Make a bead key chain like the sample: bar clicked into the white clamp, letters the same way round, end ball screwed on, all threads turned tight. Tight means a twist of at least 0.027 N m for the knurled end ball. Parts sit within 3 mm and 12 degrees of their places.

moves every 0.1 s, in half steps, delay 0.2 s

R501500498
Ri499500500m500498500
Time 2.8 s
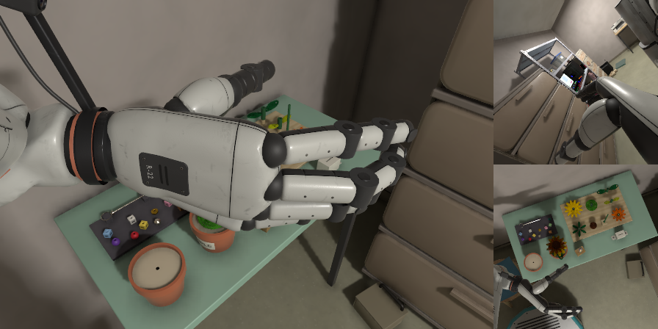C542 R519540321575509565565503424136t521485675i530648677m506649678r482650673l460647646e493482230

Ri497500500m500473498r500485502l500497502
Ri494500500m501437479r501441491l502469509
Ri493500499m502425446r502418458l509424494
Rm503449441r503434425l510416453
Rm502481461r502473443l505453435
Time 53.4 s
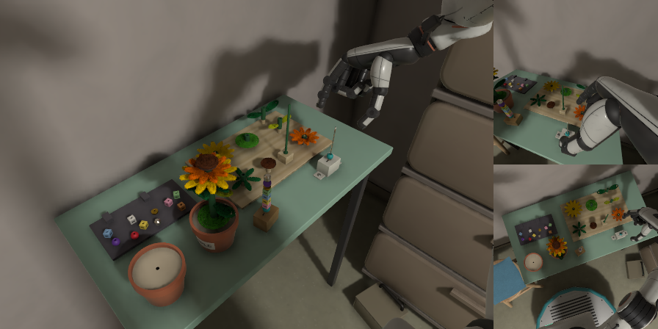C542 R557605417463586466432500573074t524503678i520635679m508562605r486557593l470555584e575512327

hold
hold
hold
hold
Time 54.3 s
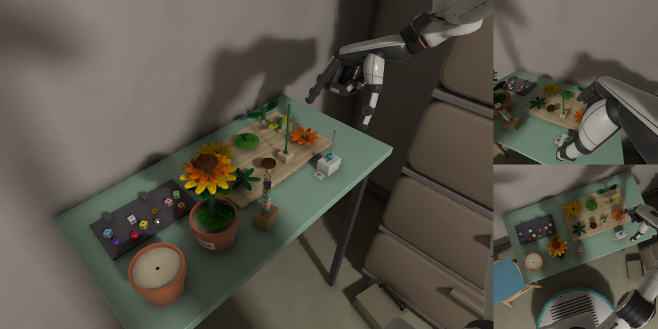C542 R551603419464587467430499572082t522496677i522637679m508562605r486557593l470555584e573511328

R399484507507490499500t500512500i500488500
R397492498506490500500t500512500i500488500
R395500490504488502500t500510500i500490500
R398510479502488501500t500509500i500488500
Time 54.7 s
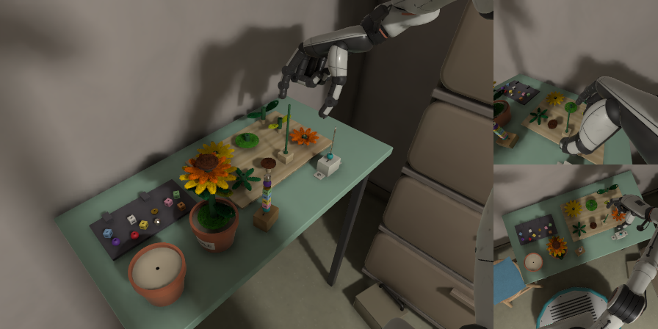C542 R531600422467589468425496566059t522512677i522622678m508562605r486557593l470555584e564510328

R403522472502488501500t500509500i500488500
R406532465501486503500t500509500i500488500
R412540463498486504500t500509500i500488500
R418548459497486501500t500510500i500487500
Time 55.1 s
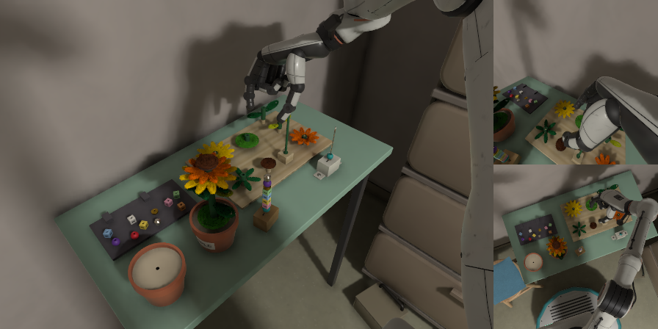C542 R509604417471589465419496559039t522524677i522607678m508562605r486557593l470555584e555509329

R423554456496486500500t500510500i500487500
R423556452496484500500t500511500i500488500
R424552453497486501500t500511500i500493500
R423546450497486501500t500501499i500496499
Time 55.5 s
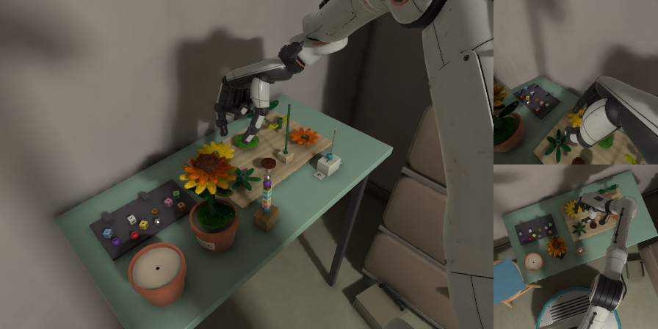C542 R491615408475588460413497549019t522536677i522591679m508562605r486557593l470555584e547512331

R426540449498486499500t500504499i501493498m500500498r500500498l500501499
R434536450498490499500t500504500i499500500m501500500r499500500l500500501
R441530455498492499500t499503501i499502501m500500501l500500501
R449522461498492499500t500499500i500502500r500500501
